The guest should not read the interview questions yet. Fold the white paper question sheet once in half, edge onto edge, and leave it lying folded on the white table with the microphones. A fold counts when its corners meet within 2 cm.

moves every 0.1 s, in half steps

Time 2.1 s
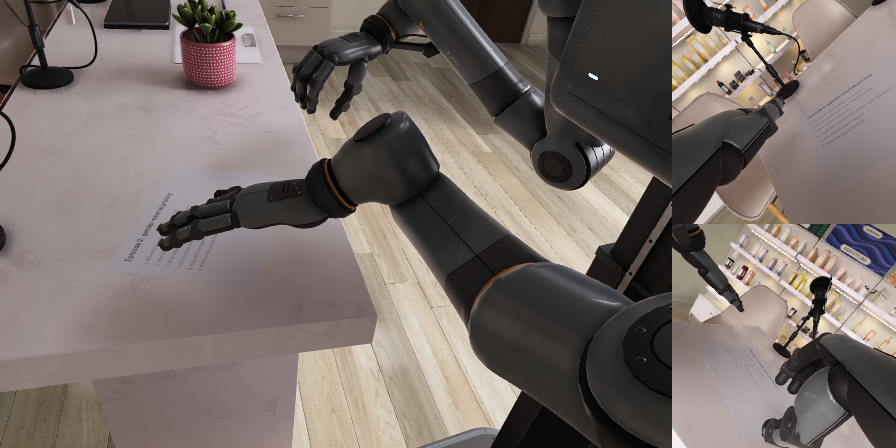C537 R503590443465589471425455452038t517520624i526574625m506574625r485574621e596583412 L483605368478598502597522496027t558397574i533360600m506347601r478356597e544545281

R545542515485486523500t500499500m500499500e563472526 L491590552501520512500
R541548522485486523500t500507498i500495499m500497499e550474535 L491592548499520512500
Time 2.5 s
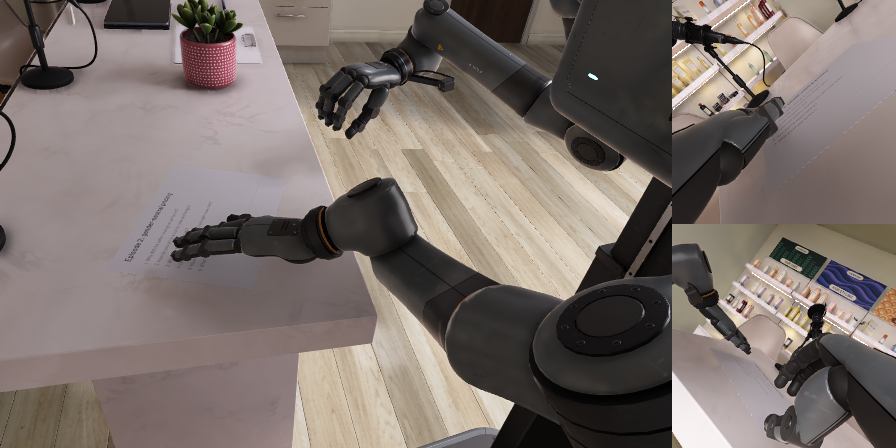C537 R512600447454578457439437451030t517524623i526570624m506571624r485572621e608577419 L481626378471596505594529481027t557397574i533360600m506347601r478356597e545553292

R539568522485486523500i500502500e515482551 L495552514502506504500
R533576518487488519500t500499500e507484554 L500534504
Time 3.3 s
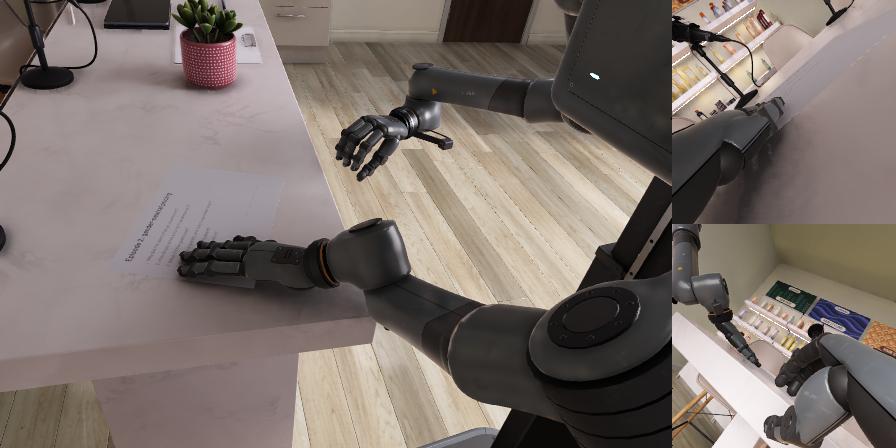C537 R520623451446564445456423454033t517522624i526571625m506571625r485572621e609572436 L481636380466594507592534479031t557397574i534355593m506344597r478353594e549559297

Li499505504m500505506r500504505
Lm500506507r501504505
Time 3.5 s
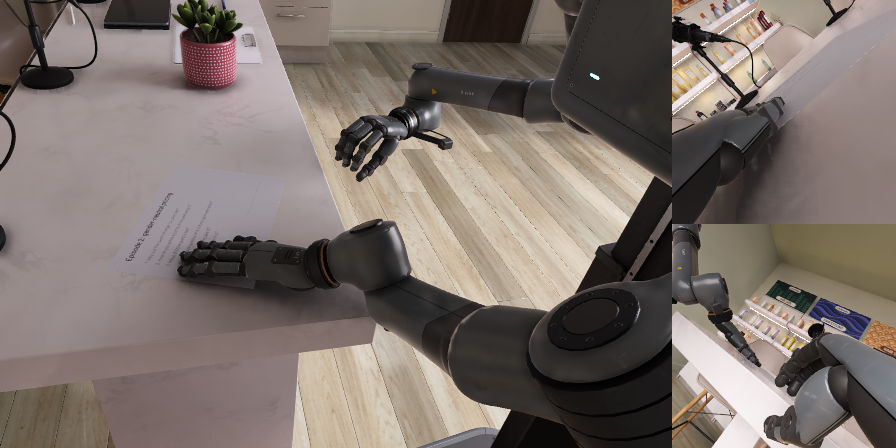C537 R520623451447564445455423454033t517522624i526571625m506571625r485572621e609572436 L481636380466594507591535479031t557397574i534354593m506344597r478353594e549559297

Li499504503m500507508r501505506
Li499505504r501506507
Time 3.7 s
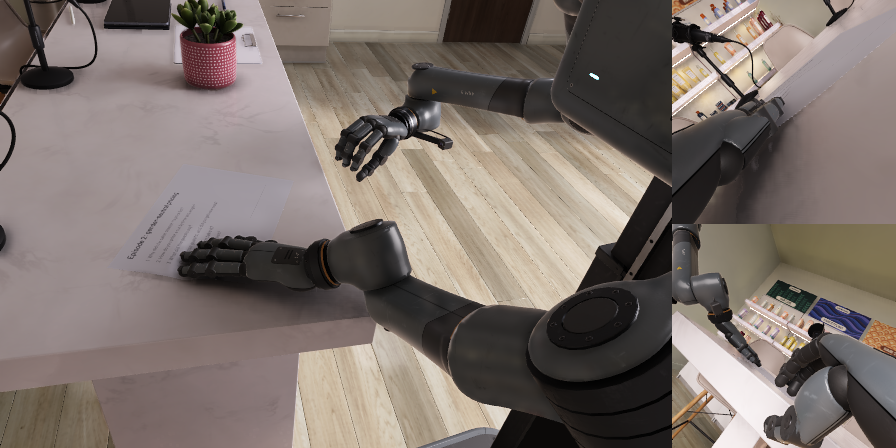C537 R520623451447564445455423454033t517522624i526571625m506571625r485572621e609572436 L481636380466594507591535479031t557397574i534355593m506344597r478353594e549559297

Lm500507509
Li499504505m500508509r501507508
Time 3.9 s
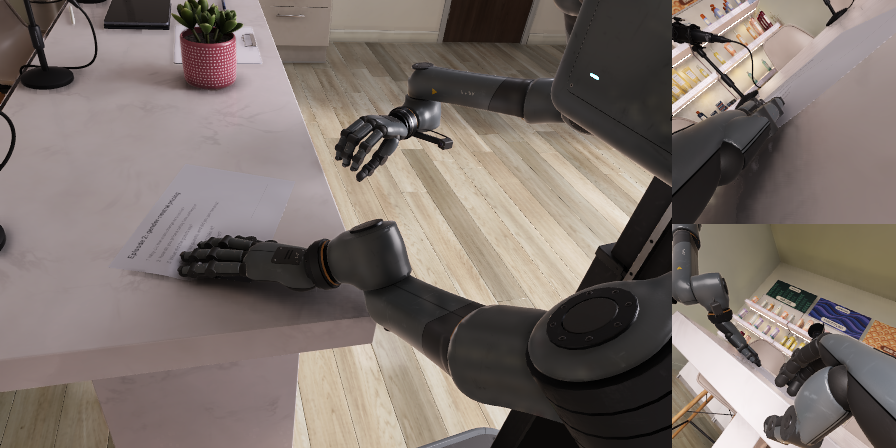C537 R520623451447564445455423454033t517522624i526571625m506571625r485572621e609572436 L481636380466594507591535479030t557397574i534356593m506344597r478353594e549559297

R498502502 Li499504506m500508510
Lm500509510r501507508
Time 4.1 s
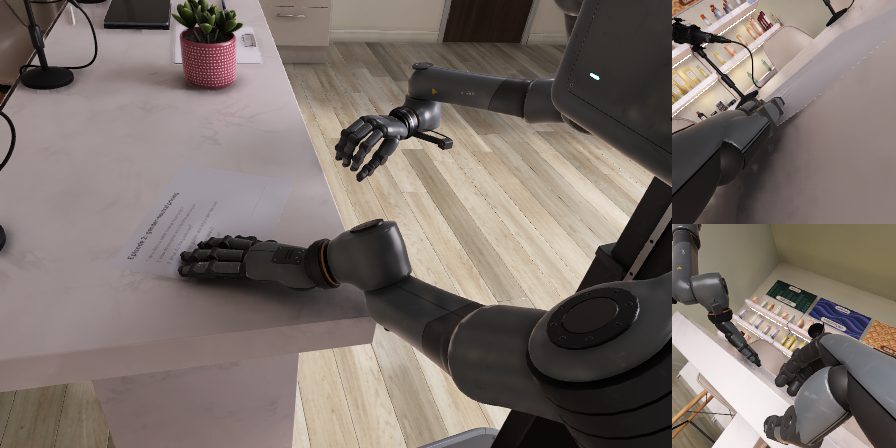C537 R520623451447564445455423454033t517522624i526571625m506571625r485572621e609572436 L481636380466594507591535479030t557397574i534356593m506344598r478354594e549559297

Li499505506m500510511r501508509
Li499505506
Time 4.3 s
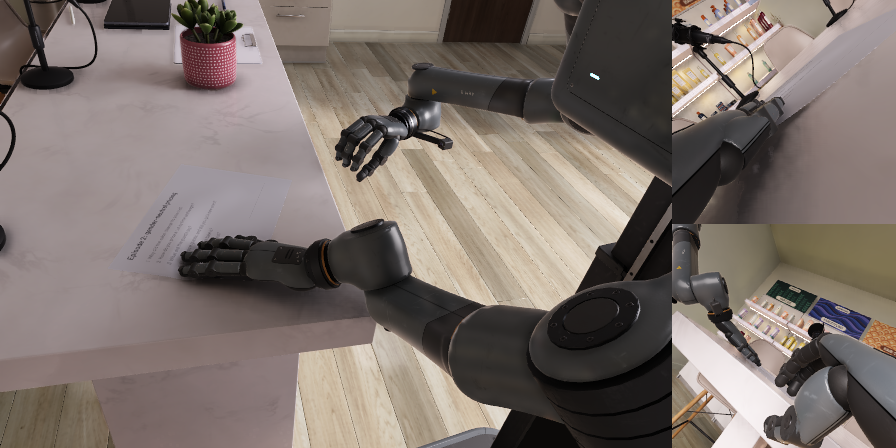C537 R520623452447564445455423454033t517522624i526571625m506571625r485572621e608572436 L481636380465594507591535479030t557397574i533356594m506345599r478354595e549559297

Lm500510510
Li499505506m500510510r501508508
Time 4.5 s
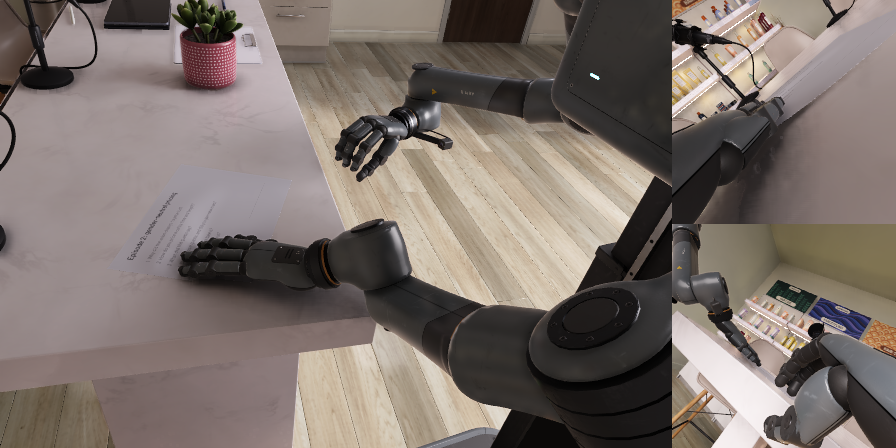C537 R520623451447564445455423454033t517522624i526571625m506571625r485572621e608572436 L481635380465593507591536479029t557397574i533357595m506345599r478355596e549559297

Li499503504r501508508
Li499504505m500510510r501508508
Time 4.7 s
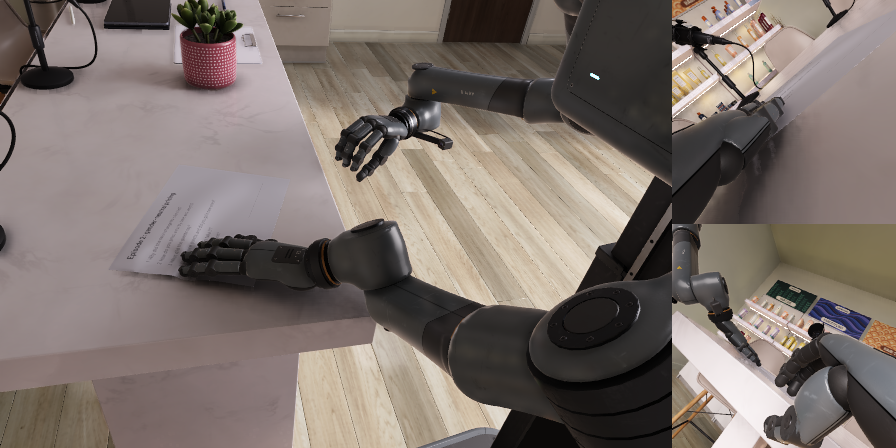C537 R520623451447564445455423454033t517522624i526571625m506571625r485572621e608572436 L481635380465593507591536479029t557397574i533357595m506346600r478355596e549559297

Li499505506m500510510
Lm500510511
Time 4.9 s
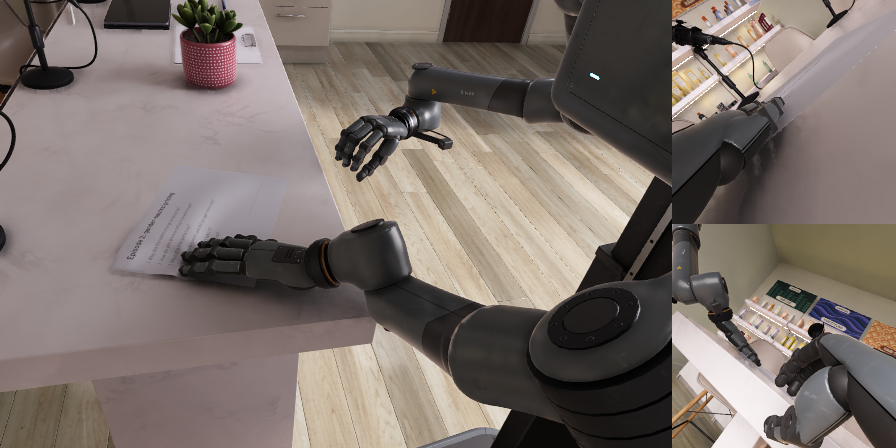C537 R520623451447564445455423454033t517522624i526571625m506571625r485572621e608572436 L481635380465593507591536479029t557397574i533357596m506346600r478356597e549559297

Lm500510511
hold
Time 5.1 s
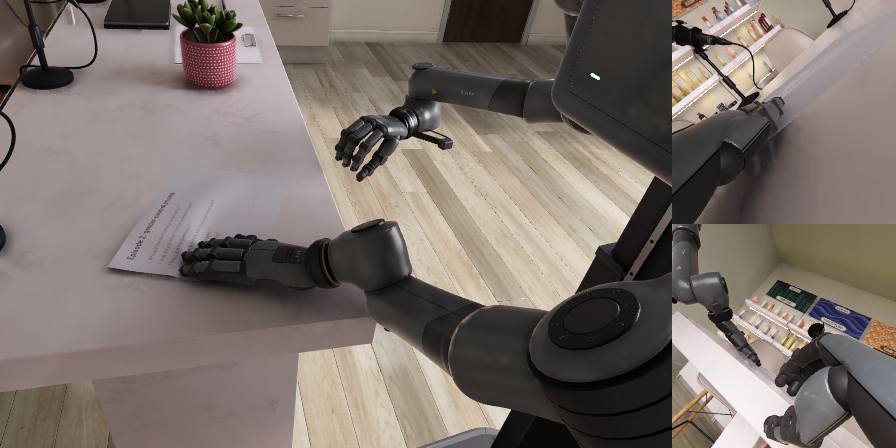C537 R520623451447564445455423454033t517522624i526571625m506571625r485572621e608572436 L481635380465593507591536479029t557397574i533357596m506346600r478356597e549559297

Lm500511511r501507508
L502518498i499505506
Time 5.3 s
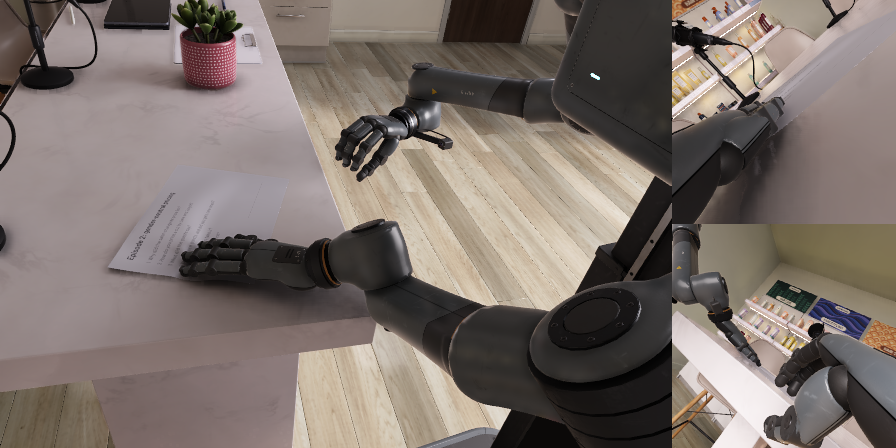C537 R520623452447564445455423454033t517522624i526571625m506571625r485572621e608572436 L481635380465593507591536479029t557397574i533357596m506346601r478356597e549559297

L506510498499508488500
L512500499499520488500
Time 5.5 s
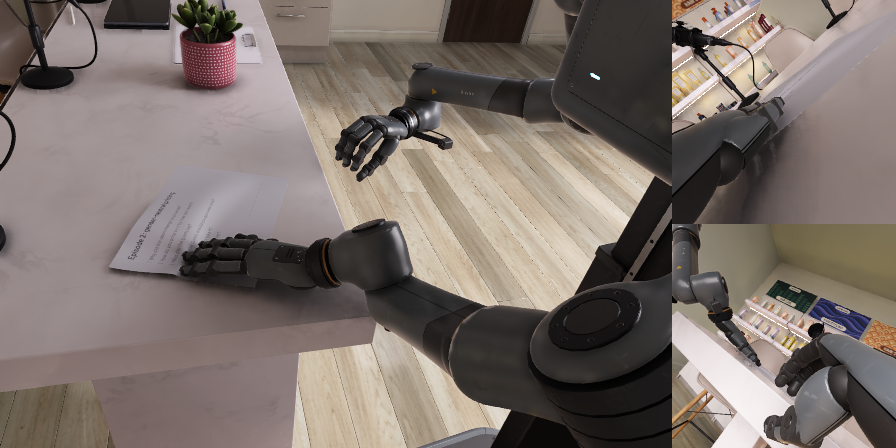C537 R520623452447564445455423454033t517522624i526571625m506571625r485572621e608572436 L481635380465593508591536477028t557397574i533358597m506347602r478357598e548559296

L518500501499530488500
R498500498 L520506501499534490500i499504504
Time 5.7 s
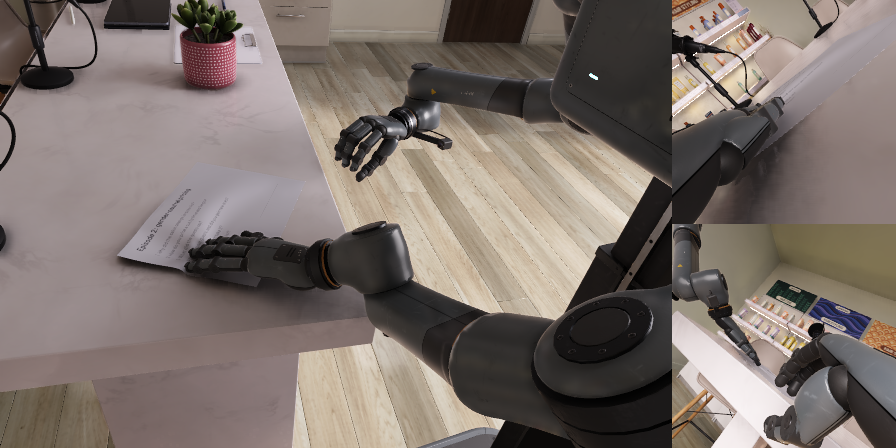C537 R520623451447564445455423454033t517522624i526571625m506571625r485572621e608572436 L483634381467594511588535468026t557397574i533360600m506349604r478359601e548557292

R494500492 L522508503498536492500m500508507r500503503
R489500483e506494502 L522510505496538492500m500507506r500502502e489476479
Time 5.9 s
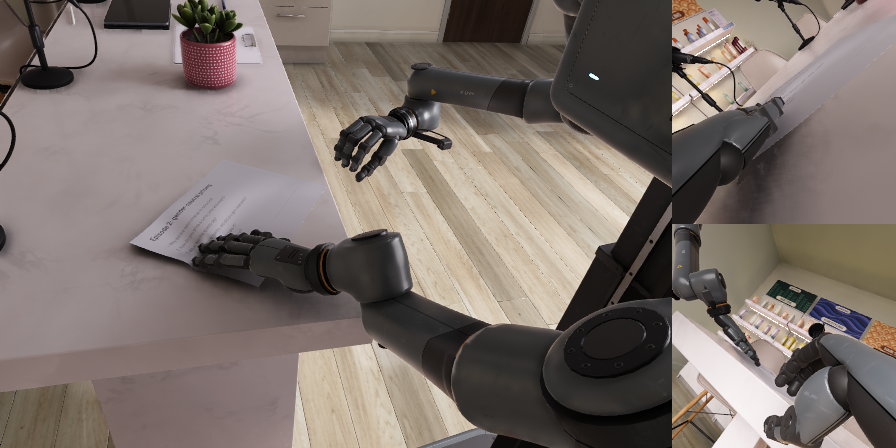C537 R519623451447564445455423454033t517522624i526571625m506571625r485572621e609572435 L485633381469594515583534457025t557397574i533361600m506350605r479359601e547555289

R483500477e509490511 L520510507496538492500i500502502m500506505r500501501e489478485
R478500473e509488515 L517510509498538492500i500501501m500505505r500501500e493484490
